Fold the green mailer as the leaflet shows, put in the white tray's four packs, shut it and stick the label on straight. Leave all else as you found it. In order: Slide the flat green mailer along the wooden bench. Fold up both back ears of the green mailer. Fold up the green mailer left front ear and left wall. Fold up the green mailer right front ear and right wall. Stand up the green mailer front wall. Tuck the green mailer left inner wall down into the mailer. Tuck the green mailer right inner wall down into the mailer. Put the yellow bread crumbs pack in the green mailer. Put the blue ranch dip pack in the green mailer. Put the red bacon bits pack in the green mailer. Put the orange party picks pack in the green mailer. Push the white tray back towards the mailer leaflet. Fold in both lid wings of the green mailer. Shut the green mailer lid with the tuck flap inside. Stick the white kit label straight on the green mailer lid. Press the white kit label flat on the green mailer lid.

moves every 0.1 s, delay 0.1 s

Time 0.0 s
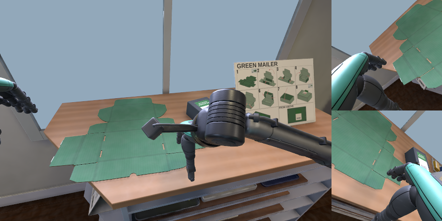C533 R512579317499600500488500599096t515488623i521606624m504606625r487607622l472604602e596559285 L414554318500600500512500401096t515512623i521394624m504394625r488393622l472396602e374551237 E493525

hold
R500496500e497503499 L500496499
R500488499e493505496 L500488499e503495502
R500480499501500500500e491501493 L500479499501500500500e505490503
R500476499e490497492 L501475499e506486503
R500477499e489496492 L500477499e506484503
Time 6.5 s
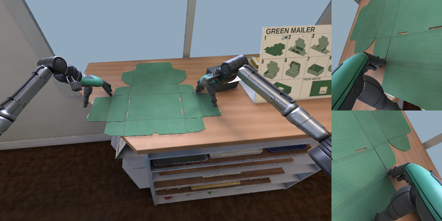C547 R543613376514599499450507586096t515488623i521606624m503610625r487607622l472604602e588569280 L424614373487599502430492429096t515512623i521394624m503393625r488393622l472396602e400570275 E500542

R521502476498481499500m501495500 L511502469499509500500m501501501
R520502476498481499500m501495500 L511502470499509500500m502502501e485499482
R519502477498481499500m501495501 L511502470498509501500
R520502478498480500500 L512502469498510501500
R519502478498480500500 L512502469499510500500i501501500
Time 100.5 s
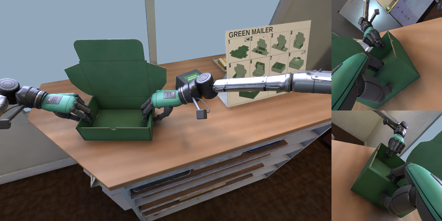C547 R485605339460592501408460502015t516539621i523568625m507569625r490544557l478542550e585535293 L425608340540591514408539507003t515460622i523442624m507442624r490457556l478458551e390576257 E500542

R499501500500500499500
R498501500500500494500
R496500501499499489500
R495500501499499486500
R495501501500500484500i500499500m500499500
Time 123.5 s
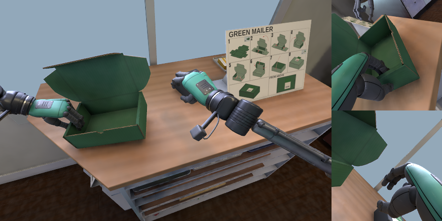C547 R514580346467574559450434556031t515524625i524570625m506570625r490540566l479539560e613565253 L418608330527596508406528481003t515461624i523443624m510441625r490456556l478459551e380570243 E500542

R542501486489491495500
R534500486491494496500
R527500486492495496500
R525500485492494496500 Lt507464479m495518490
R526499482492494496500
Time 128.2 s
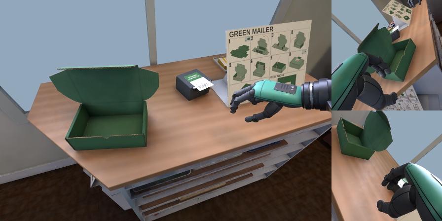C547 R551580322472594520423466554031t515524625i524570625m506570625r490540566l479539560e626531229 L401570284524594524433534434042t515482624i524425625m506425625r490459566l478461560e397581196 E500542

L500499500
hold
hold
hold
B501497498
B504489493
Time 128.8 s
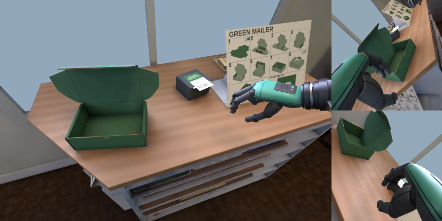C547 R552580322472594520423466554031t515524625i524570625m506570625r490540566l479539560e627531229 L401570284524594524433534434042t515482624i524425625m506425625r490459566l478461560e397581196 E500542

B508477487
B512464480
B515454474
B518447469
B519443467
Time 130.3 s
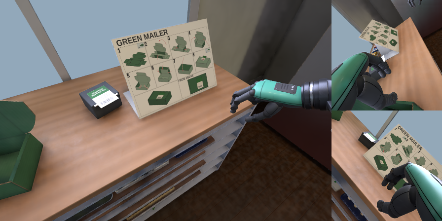C547 R551580322472594520423466554031t515524625i524570625m506570625r490540566l479539560e627531229 L401570284524594524433534434042t515482624i524425625m506425625r490459566l478461560e397581197 E500542

B523474481
B531465475
B536458472
B539454469
B540453467
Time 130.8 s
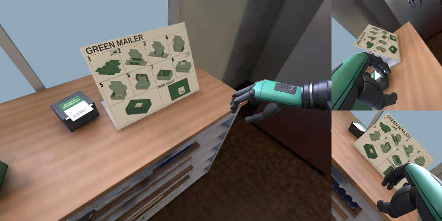C547 R551580322472594520423466554031t515524625i524570625m506570625r490540566l479539560e629531229 L401570284524594524433534434042t515482624i524425625m506425625r490459566l478461560e399581199 E500542

B540454467
B538457469
B534461472
B528467476
B521476482
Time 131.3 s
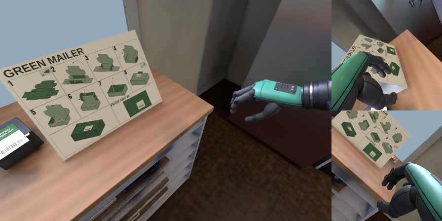C547 R551580322472594520423466554031t515524625i524570625m506570625r490540566l479539560e627531228 L401570283524594523433534434042t515482624i524425625m506425625r490459566l478461560e397581197 E500542

B513485489
hold
hold
hold
hold
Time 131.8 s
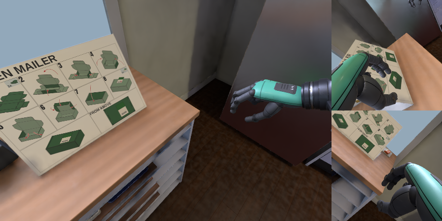C547 R551580322472594520423466554031t515524625i524570625m506570625r490540566l479539560e626531229 L401570284524594524433534434042t515482624i524425625m506425625r490459566l478461560e396581196 E500542

hold
hold
hold
hold
hold
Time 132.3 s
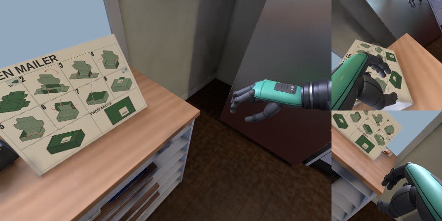C547 R551580322472594520423466554031t515524625i524570625m506570625r490540566l479539560e626531229 L401570284524594524433534434042t515482624i524425625m506425625r490459566l478461560e396581196 E500542

R500503500 L500503500e502508506
R500511501e500507502 L500510501e506523514
R500520501499500500500e500512503 L500519501499500500500e508533518
R500524501e500515503 L500524501e509535517
R499524501e500515502 L500524501e509534515
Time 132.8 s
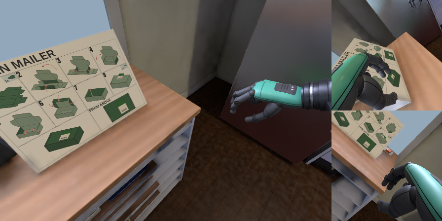C548 R552581321472594519423466555031t515524625i524570625m506570625r490540566l479539560e626530228 L401571282524594523433534434042t515482624i524425625m506425625r490459566l478461560e399585199 E500542

R499520499e499513501 L500520500e507531514
R500513499e499511499 L500513499e502527514
R500503499501500500500 L500504499501500500500e500517511
Le500506505
hold
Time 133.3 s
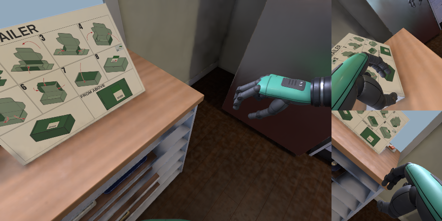C551 R551577316472594520423466554031t515524625i524570625m506570625r490540566l479539560e626524223 L401567278524594524433534434042t515482624i524425625m506425625r490459566l478461560e402588202 E500542

hold
hold
E502500
E517499
E544497
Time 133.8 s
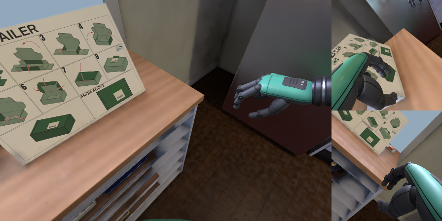C550 R552578316472594520424466555031t515524625i524570625m506570625r490540566l479539560e626524223 L402568278525594524432534435042t515482624i524425625m506425625r490459566l478461560e402589203 E500542

E577495
E608493
E631492
E641491
E639491
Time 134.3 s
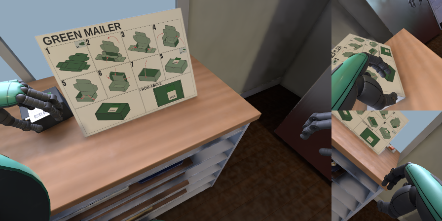C547 R587579279485594531458466584031t515524625i524570625m506570625r490540566l479539560e608525163 L437569317533594509410534474042t515482624i524425625m506425625r490459566l478461560e402590251 E529540

E623492
E596494
E561496
hold
hold
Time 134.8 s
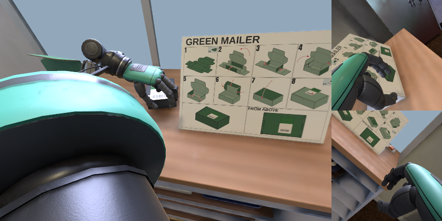C542 R601580224504594534509466594031t515524625i524570625m506570625r490540566l479539560e557527113 L494571335533594491410534526042t515482624i524425625m506425625r490459566l478461560e428591297 E561538

hold
hold
hold
hold
L492498521498493498500t500502500i500498500m500498500e487490500
L485496542497485496500t500507500i500492500m500492500e476480501
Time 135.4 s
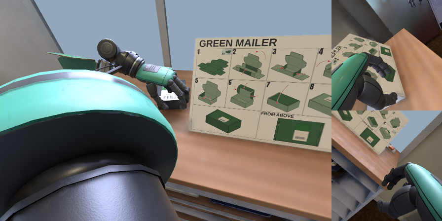C542 R601581221504594534512466593031t515524625i524570625m506570625r490540566l479539560e554527112 L495571339534593490410535524042t515482624i524425625m506425625r490459566l478461560e428590299 E562538

L484495550497482495500t500513500i500487500m500487500e483483505
L487495550497482495500t500513500i500487500m500487500e495492509
L494495549498483496500
L502495547499485497500
L512494546499488498500e510493525
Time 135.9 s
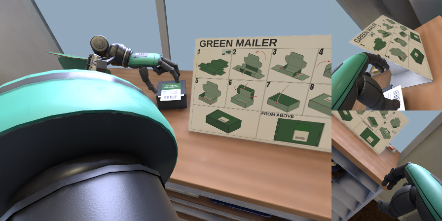C542 R601581221505594534512466593031t515524625i524570625m506570625r490540566l479539560e554527112 L491568366543590497410543494072t515497624i524410625m507409625r490459566l478461560e425584306 E562538

L520493545500491499500e513490530
L526493544501492499500e511486530
L530493543501492499500
L533495542501492500500
L535497540502492499500
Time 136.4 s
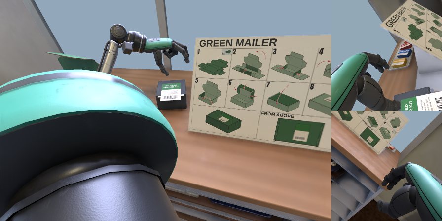C542 R601581221505594534512466593031t515524625i524570625m506570625r490540566l479539560e554527112 L505565390544590503412544480073t515497624i524410625m507409625r490459566l478461560e431575322 E562538

L537501537507497496500
L539505533512502494500
L541508531514504493500
L542510528515505492500
L543512522515505492500e525500512
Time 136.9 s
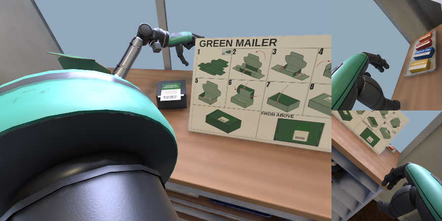C542 R601581221505594534512466593031t515524625i524570625m506570625r490540566l479539560e554527112 L526568408553583518417555491073t515497624i524410625m507409625r490459566l478461560e442571332 E562538

L544514516513505493500
L545515507508507497500
L547517498503510502500
L547517489501512505500
L547518482500513506500
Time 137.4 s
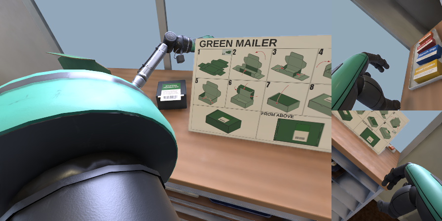C542 R601581221505594534512466593031t515524625i524570625m506570625r490540566l479539560e554527112 L550577410557580518418556511073t515497624i524410625m507409625r490459566l478461560e459569339 E562538

L547519479499513506500
L543518479499511505500
L527511487500507503500
hold
L500499499
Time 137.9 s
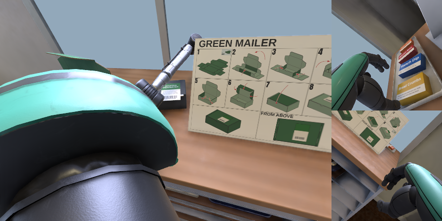C542 R601581221504594534512466593031t515524625i524570625m506570625r490540566l479539560e554527112 L567584402553584509416550523073t515497624i524410625m507409625r490459566l478461560e474567340 E562538

hold
L500501500
L501508499
L502516497499501499500
L502519497
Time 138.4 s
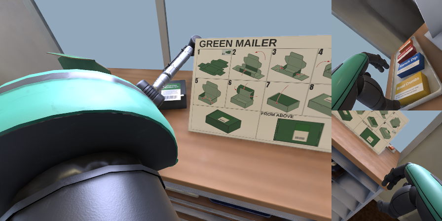C542 R601581221505594534512466593031t515524625i524570625m506570625r490540566l479539560e554527112 L568588402553584508417550524073t515497624i524410625m507409625r490459566l478461560e475569340 E562538

L502518497500501499500
L507513496
L512506495
L514501494
L513500495
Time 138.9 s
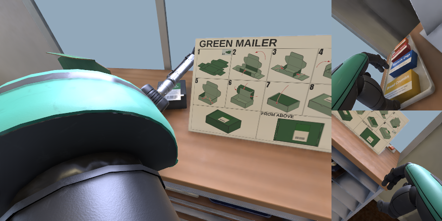C542 R601581221505594534512466593031t515524625i524570625m506570625r490540566l479539560e554527112 L572594399554584508418551524073t515498624i524410625m507409625r490459566l478461560e478571338 E562538

L508502497
L504505499
L501507500
L500509500
L500509500t502503500
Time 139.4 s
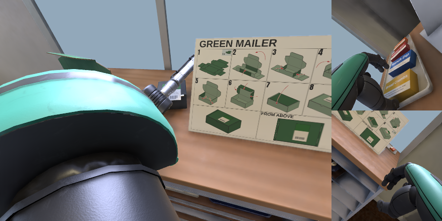C542 R601581221505594534512466593031t515524625i524570625m506570625r490540566l479539560e555527112 L575595399554584508418551525069t513493624i524410625m507409625r490459566l478461560e480571338 E562538

R501500501 Lt503505500
Lt504507500
hold
Lt505508500
L500506501t505509500
L498506502t506510500
L493505503499499499500t506511500
L488505505t506512500
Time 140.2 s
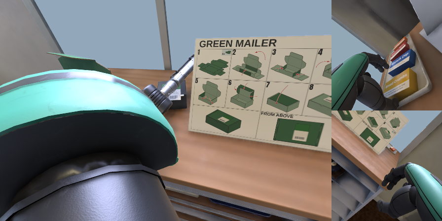C542 R601581221505594534512466593031t515524625i524570625m506570625r490540566l479539560e554527112 L574595399554584508417551525069t514494625i524410625m507409625r490459566l478461560e478572338 E562538

L483502508499497500500t502505499
L478501510499496501500t498500500
L476501512498495502500t497499499
L475501513498495502500t497499500
L474501513499495502500t498498500
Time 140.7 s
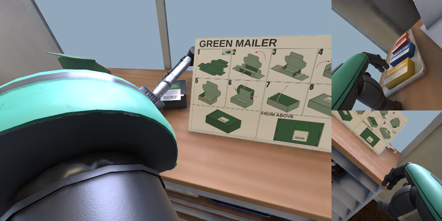C542 R601581221505594534512466593031t515524625i524570625m506570625r490540566l479539560e554527112 L563596404552585510415550517075t516500624i524410625m507409625r490459566l478461560e471572338 E562538

L475500512499495502500t499498500e481496502
L475500512499495502500
L477500512499495502500
L486500507
L495500502
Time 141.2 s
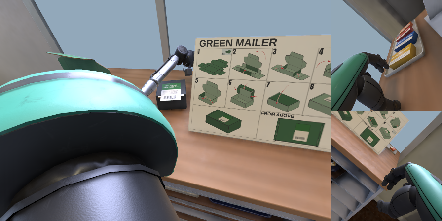C542 R601581221505594534512466593031t515524625i524570625m506570625r490540566l479539560e554527112 L550596411548587513412547509073t515497624i524410625m507409625r490459566l478461560e463570339 E562538

hold
hold
L512492494500503502500
L523485487501506504500
L528487483501507505500
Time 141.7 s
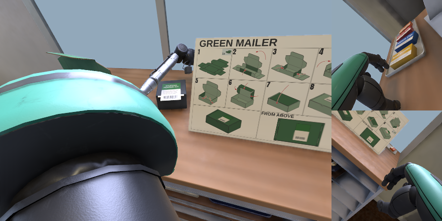C542 R601580221505594534512466593031t515524625i524570625m506570625r490540566l479539560e555527112 L553594409546588512412545511073t515497624i524410625m507409625r490459566l478461560e464570339 E562538

L529493481502507505500
L530495480502508505500
L528496482502507505500
L517497489501504503500
hold
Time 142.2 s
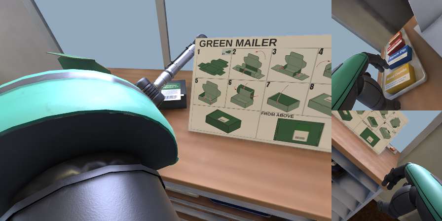C542 R601581221505594534512466593031t515524625i524570625m506570625r490540566l479539560e554527112 L568591399539592509410536525073t515497624i524410625m507409625r490459566l478461560e474567341 E562538

hold
L499500500500500500500
Lt510508500i497496500m497492500
Lt515516498i497501501m498487500
Lt515520496i497501501m498488500
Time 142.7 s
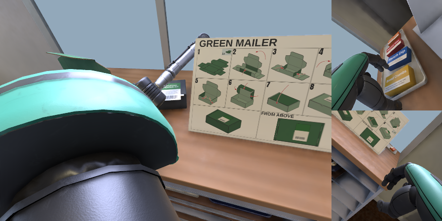C542 R601581221505594534512466593031t515524625i524570625m506570625r490540566l479539560e554527112 L568591399539592509410536525086t524506624i522407626m504402625r490459566l478461560e475566341 E562538

Lt514519493i499500501m500492500
Lt515513492i500497500m500496500
Lt517507493i500496500
Lt518504493i500496500
Lt516501494i500497500
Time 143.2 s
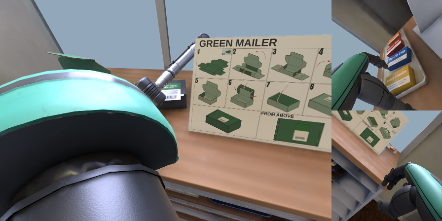C542 R601581221505594534512466593031t515524625i524570625m506570625r490540566l479539560e554527112 L568591399539592509410536525096t550525614i521404626m504394625r490459566l478461560e475566341 E562538

Lt514500494i500496500
Lt515499493i500496499
Lt512498494i500494498
Lt511498494i500494498
Lt511498494
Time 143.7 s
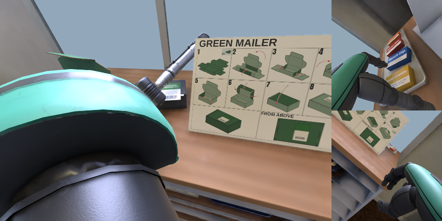C542 R601581221505594534512466593031t515524625i524570625m506570625r490540566l479539560e554527112 L568591399539592509410536525096t570524604i521401626m504394625r490459566l478461560e475566341 E562538

Lt504494501
Lt510482501
Lt512475498
Lt512475496
Lt508479494
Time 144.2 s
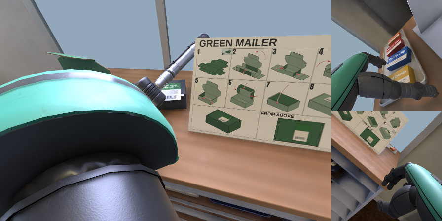C542 R601581221505594534512466593031t515524625i524570625m506570625r490540566l479539560e554527112 L568591399539592509410536525093t588502601i521395624m504394625r490459566l478461560e475566341 E562538

Lt503482495
Lt500488498
Lt500494498
Lt501498498
Lt502499498
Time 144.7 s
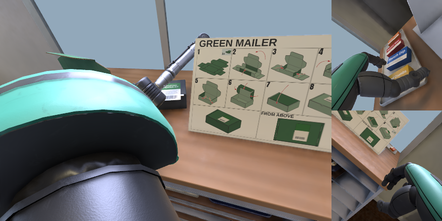C542 R601581221505594534512466593031t515524625i524570625m506570625r490540566l479539560e554527112 L568591399539592509410536525071t593480595i521394624m504394625r490459566l478461560e475566341 E562538

Lt502499498
Lt502499498
Lt502499498
hold
Lt502491498i501493497m500497500r500500501
Lt501465491i503480490m500484497r500502515l500500504
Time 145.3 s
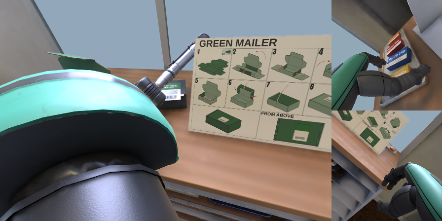C542 R601581221505594534512466593031t515524625i524570625m506570625r490540566l479539560e554527112 L568591399539592509410536525069t596478592i521394624m504393625r490459566l478461560e475566341 E562538

Lt487440486i504471482m500468489r496477547l497492530
Lt462432485i505468475m500468486r493426548l487456544
Lt461452491i503482483m500473481r493397511l480426525
Lt475478496m500486489l483431497
Lt491495501i501496496m500492492l493461482
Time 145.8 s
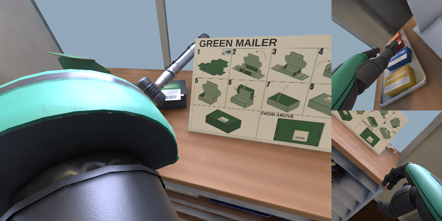C542 R601581221505594534512466593031t515524625i524570625m506570625r490540566l479539560e554527112 L568591399539592509410536525030t565400574i526360601m504352607r483373612l461403604e475566341 E562538

Lt493497500i501497496m500497496r500491492l501488490
Li499504504m500506506r502508507l506502502
Li497508508m500514512r503513512l508503504
Li497505505m500514512r503513511l505503504
Li498505505m500515511r502514510l503504504
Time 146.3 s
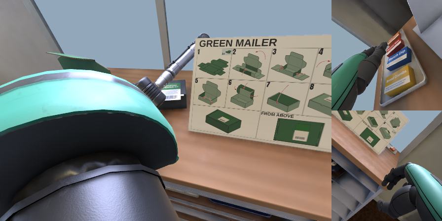C542 R601581221505594534512466593031t515524625i524570625m506570625r490540566l479539560e554527112 L568591399539592509410536525020t556396574i525363605m504358612r485367609l465384593e475566341 E562538

Li499505505m500516509r502515509l501505505
Li499505505m500516508r501515508l501507505
Li499508506m500512505r501511505l501508506
Li499509507m500509503r500508503l501506504
Li499508505m500507501r500506501
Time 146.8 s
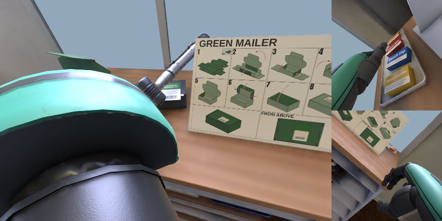C542 R601581221505594534512466593031t515524625i524570625m506570625r490540566l479539560e554527112 L568591399539592509410536525006t556396574i523370611m504379624r487386620l467394601e475566341 E562538

Li499507504m500506501r500504500
Li500506504m500505500
Li500506504m500505500r500501500
Li500506504m500505500
L500502500i499510505m500504500
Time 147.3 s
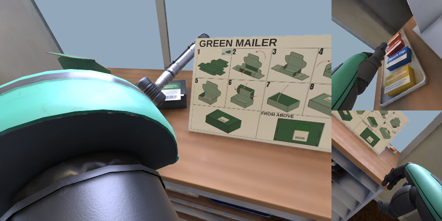C542 R601581221505594534512466593031t515524625i524570625m506570625r490540566l479539560e554527112 L568591399539592509410536525000t556396574i522383619m504390626r487393621l468396603e475566341 E562538

L502514498500503500500i499510504
L504526496501505499500
L504528496501504499500i500503501
L502523497501503500500
L501517498i500501501
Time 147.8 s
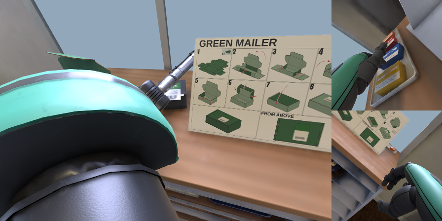C542 R601581221505594534512466593031t515524625i524570625m506570625r490540566l479539560e554527112 L569600398540591508412536530000t556396574i521394624m504393626r487393621l468397603e478569339 E562538

L500513499
L496510501499499500500i500499500
L492508502499499502500i500503501l500501500
L487507504498498504500i501508503
L482505506498498505500i502508503r501504501l500501501
